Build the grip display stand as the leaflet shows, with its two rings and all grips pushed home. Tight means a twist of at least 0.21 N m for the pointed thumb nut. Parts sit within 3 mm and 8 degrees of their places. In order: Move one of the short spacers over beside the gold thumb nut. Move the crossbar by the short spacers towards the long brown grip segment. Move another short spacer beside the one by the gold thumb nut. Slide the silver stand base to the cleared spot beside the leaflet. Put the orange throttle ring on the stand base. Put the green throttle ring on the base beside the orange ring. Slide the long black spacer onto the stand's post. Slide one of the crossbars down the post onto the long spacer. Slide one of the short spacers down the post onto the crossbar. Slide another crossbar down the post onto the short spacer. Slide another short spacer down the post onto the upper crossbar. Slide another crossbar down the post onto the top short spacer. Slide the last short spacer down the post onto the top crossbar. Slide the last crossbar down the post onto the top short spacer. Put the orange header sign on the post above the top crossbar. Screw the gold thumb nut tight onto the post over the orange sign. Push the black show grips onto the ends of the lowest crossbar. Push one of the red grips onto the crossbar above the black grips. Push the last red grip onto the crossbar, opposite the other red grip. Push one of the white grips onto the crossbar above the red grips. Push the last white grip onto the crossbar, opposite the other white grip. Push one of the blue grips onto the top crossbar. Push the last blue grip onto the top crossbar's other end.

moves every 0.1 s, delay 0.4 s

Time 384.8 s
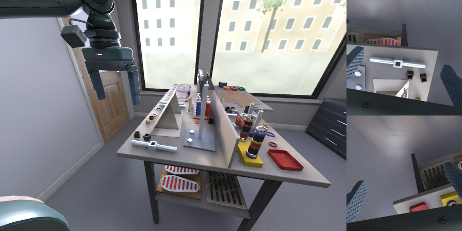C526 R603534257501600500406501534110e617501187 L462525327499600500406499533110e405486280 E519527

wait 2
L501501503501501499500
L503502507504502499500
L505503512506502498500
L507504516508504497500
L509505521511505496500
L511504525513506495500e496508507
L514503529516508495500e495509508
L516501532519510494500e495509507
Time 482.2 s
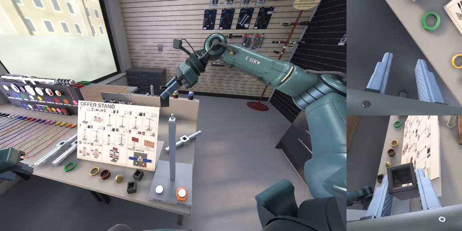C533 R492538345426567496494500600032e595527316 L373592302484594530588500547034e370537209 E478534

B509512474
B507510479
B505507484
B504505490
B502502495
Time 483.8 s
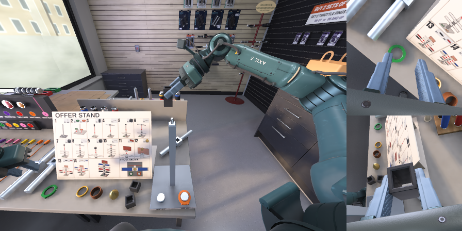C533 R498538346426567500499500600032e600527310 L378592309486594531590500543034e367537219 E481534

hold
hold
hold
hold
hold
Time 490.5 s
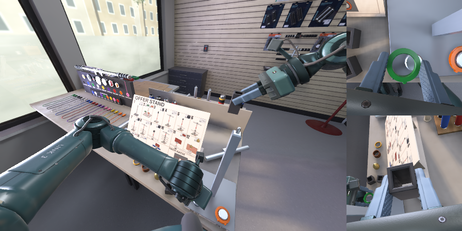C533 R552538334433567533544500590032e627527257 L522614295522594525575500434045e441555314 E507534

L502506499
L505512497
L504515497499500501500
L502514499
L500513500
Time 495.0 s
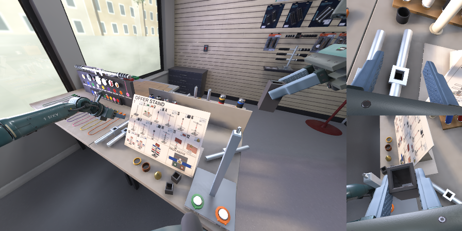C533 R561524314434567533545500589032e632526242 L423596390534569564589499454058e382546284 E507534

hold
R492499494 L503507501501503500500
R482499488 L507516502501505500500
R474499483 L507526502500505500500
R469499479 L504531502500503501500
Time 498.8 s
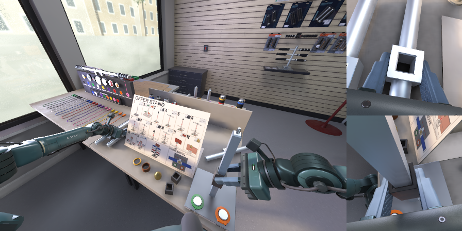C533 R538593301433566534545499589032e634543238 L426626391537567564586501449040e389561288 E507534

R500514495
R500509495
hold
hold
R500501497499500500514 L500488500
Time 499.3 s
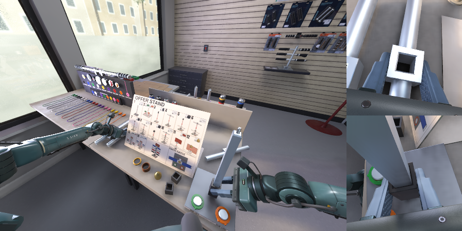C533 R538610301434567534545499589032e633547242 L426626391537567564586501449040e389560288 E507534

R500500498 L500475500
R500498501 L500461501
R501498501 L500455499
R507493498 L499446499
R515487494 L500439500
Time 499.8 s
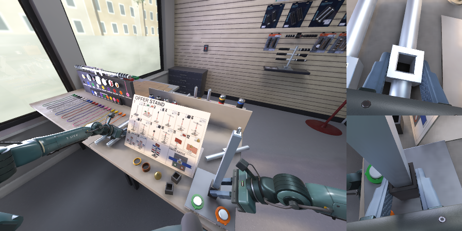C533 R538612300434567533545500589036e633548243 L426625390537567564586500449040e388560287 E507534

R523483494 L501435500
R528484498 L500436499e495478497
R526492518500501500500 L500437499e497478499
R522502539500502499500 L501438499501501500500e500481502
R517506551 L502439499500503500500e502482502
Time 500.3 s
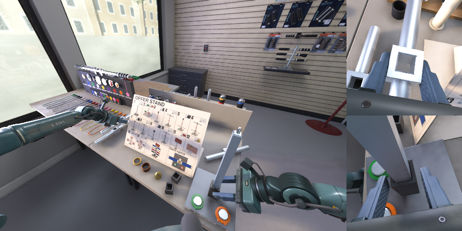C533 R542609299434567533545500589046e634546238 L426599391537567564586501449040e383549285 E507534

R514504555500502500500 L504438497500505499500
R512503555500503500500 L510438491501509499500
R511503555 L517442484501513500500
R511503555500502500500 L527450475501516500500
R511503554500502500500e483506536 L535460467500519500500
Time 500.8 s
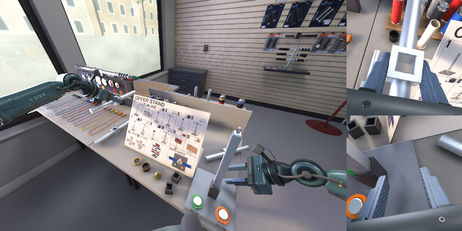C533 R554606312434567534546500589046e634544238 L426565390538567563585501448040e382538284 E507534

R511503552500502499500 L542473460500520500500
R510502548500503499500 L545485457500519500500
R508503536 L547493455500519500500
R506502524 L547497454500519499500
R503501511 L547499454500519499500e501499501
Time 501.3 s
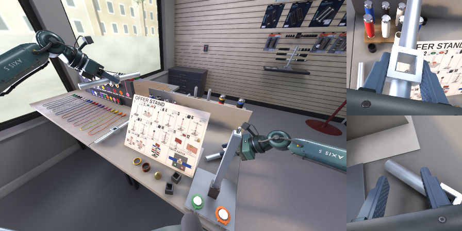C533 R560607343435567536549501587046e627548258 L437536380553567552569500428040e384530287 E507534

R501500503 L547501454500519500500e503497503
L547501454500519500500
L547500454499519500500
L546500454499519499500
L546500454500519499500
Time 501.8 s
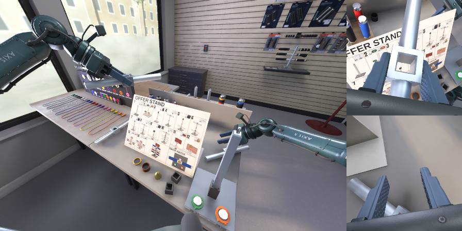C533 R564608360436567537551501586046e619552270 L463532355568567530539501408040e384529286 E507534

L545499454500519500500
L545500454500519500500
L544500455500519500500e527493521
L543499455499519500500e530491521
L542499456499518500500
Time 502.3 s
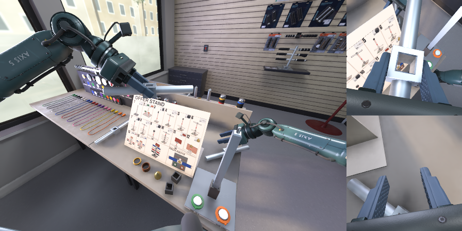C533 R564607360436567537551501586046e619551270 L488532330575567503504501400040e390528293 E507534

L540499460500517499500
L531499469500513499500
L519499480500508500500
L508498490500504500500
L502498497
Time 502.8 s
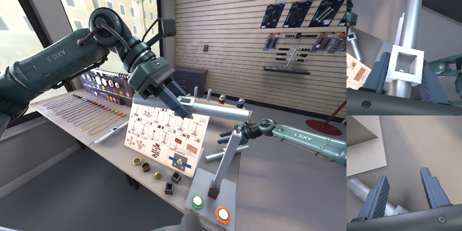C533 R564608360436567537551501586046e619552270 L513532305570567476468500405040e406525304 E507534

hold
hold
L511500503
L523501506
L534501508500499499500
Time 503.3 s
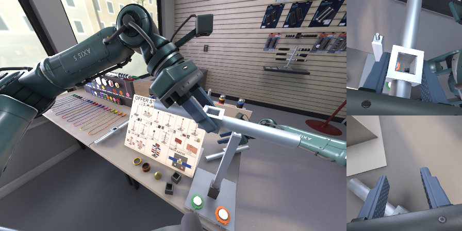C533 R564608360436567537551501586046e619552270 L523532295566567467455500411040e417523309 E507534

L538501510
L532503508
L523505506
L512509503
L504512501
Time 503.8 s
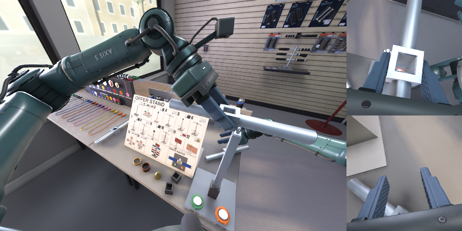C533 R564608360436567537551501586046e619552270 L534532297567567467455500410040e425522312 E507534

L500514500e495504500
L499514500
L499513500
L500512500
hold
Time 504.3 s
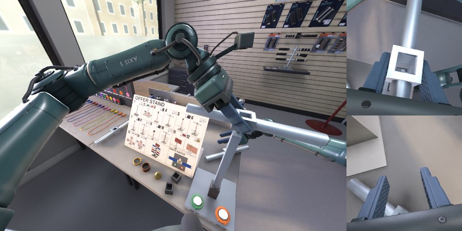C533 R564608360436567537551501586046e619552270 L542538299567566467456501410040e434524314 E507534

L500504501
hold
L500499501
L500501501
L500511501
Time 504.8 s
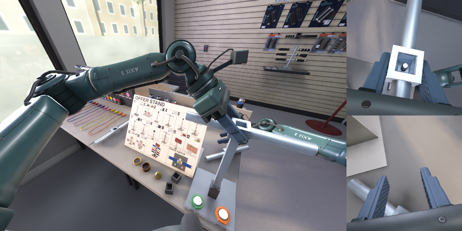C533 R564608360436567537551501586046e619551270 L542543299567567467456500410040e433526314 E507534

L500524501
L501538502
L501549502
L501554502
L501554502
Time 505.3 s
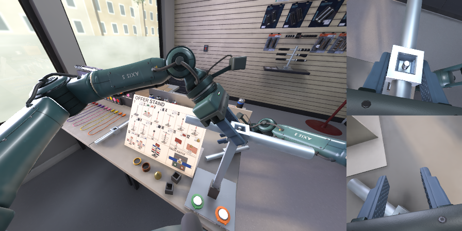C533 R564608360436567537551501586046e619551270 L542547299567567467456500410040e433527314 E507534

L501554502
L501553502e499526498
L502552503e500526497
L502550503e503524497
L502540503
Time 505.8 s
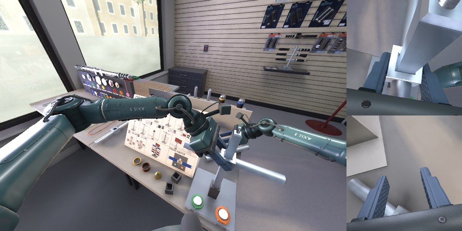C533 R564607360436567537551501586046e619551270 L542574299567567467456500410040e431541315 E507534

L502527503500499500500
L502517503
L502512503
L502507503
L502501503500500499500
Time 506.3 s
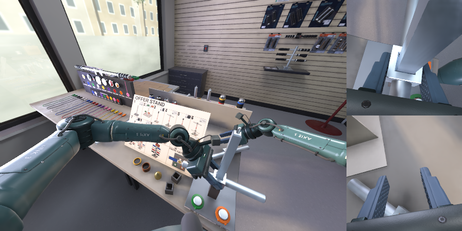C533 R564608360436567537551501586046e619552270 L542600299567567467455500410040e431554313 E507534

hold
hold
L501501502500500500514
hold
L500500500
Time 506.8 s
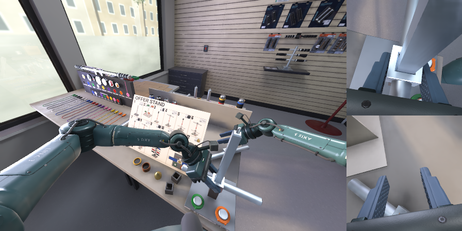C533 R564608360436567537551501586046e619552270 L542605299567567467456500410040e431558313 E507534

L498498500
L491491504
L483483507
L475475508500499500500
L468469508500498500496
L459467505500496500500
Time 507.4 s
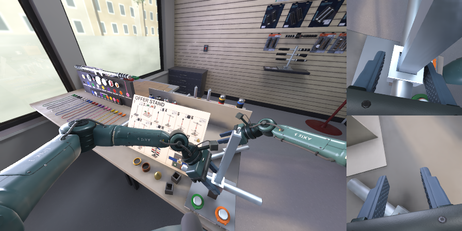C533 R564608360436567537551501586046e619552270 L542605299567566467456500410054e431558312 E507534

L452471502500494500500
L448491500499494500500
L449515499499494501500
L458536500499494501500e462509470
L469546501500495500500e473512475
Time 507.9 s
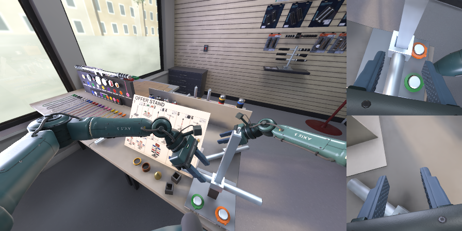C533 R564608360436567537551501586046e619552270 L527591303568567470459501409054e415551309 E507534

L479539500500496500500
L487527500500497500500
L494514500
hold
L500500500
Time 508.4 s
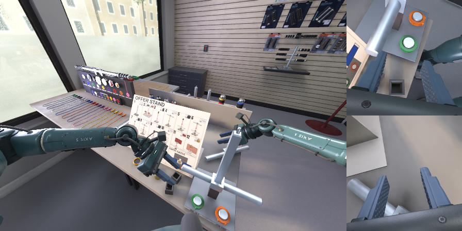C533 R564608360436567537551501586046e619552270 L503600304571567478470500405050e392552294 E507534

hold
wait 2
L501509501499494501491
L502518502499489501500
L501523502500490500500
L500525502500494500500
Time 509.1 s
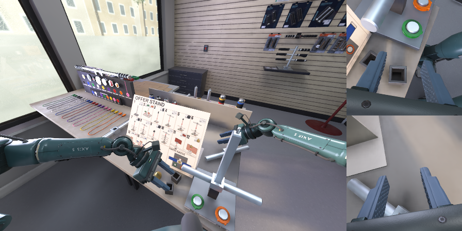C533 R564608360436567537551501586046e619552270 L499608304572567480472500404050e390555291 E507534

L500524501500497500500
L500521500
L500517500
L500513500
L500507500
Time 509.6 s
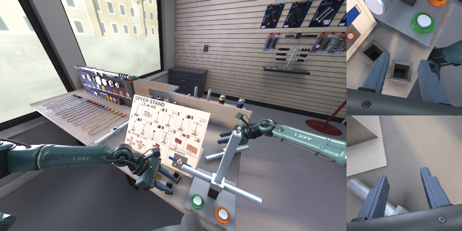C533 R564608360436567537551501586046e619552270 L499617304573567489485499401041e390558290 E507534

L500502500
hold
L500500500500500500460
hold
hold
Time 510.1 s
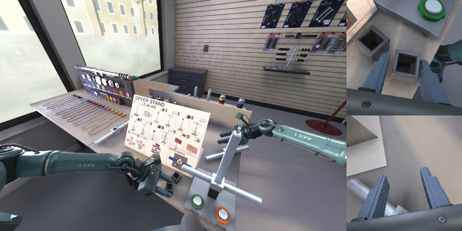C533 R564608360436567537551501586046e619552270 L499625304573567489486500401041e391562290 E507534

hold
hold
hold
L500489500
L500477500
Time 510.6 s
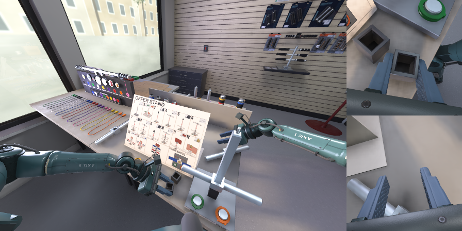C533 R564608360436567537551501586046e619552270 L499625304573567489486500401032e391562290 E507534

L502468500500501500500e497484503
L506462499500502500500e499482506
L510453499500504500500e503481509
L514447498500506500500
L517444498500506500500
L517444498500507500500
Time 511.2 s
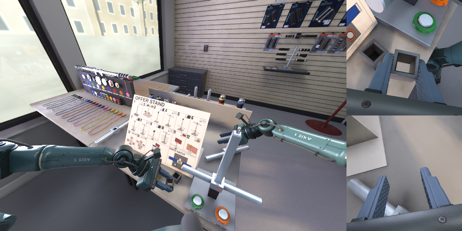C533 R564608360436567537551501586046e619552270 L500614304573567489485500401032e390558290 E507534

L516444498500507500500
L517444498500506500500e517476516
L517443498500506500500e519474516
Re500499500 L517443499500506500500e521475515
L517444499500506499500e522476513
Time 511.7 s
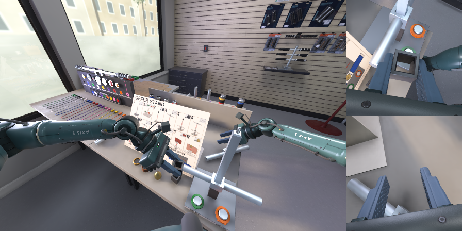C533 R564608360436567537551501586046e619551270 L508585304571567481474500403032e394547297 E507534

L516445499500507499500e525476512
L516445499500507500500e526475511
L515450498500505500500e524476508
L511462499500504500500
L507475500500503499500
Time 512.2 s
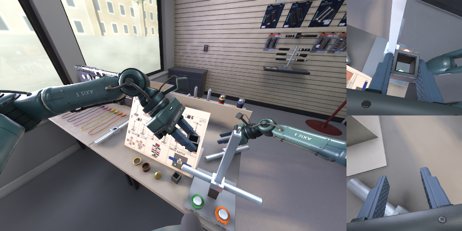C533 R564608360436567537551501586046e619551270 L517553303569567473463500407032e406534305 E507534

L504488500
hold
L500500500
hold
L502500500
